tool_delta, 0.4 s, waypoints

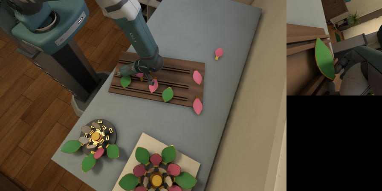R -121 689 423, -18 90 40, -98 -16 -10, 12, tips 17 28 107, 18 66 108, 6 44 74. Base. Camera 710, -4 92 39, 100 4 0

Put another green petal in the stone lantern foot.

R500499500500500500496t500505500i500495500m500500500
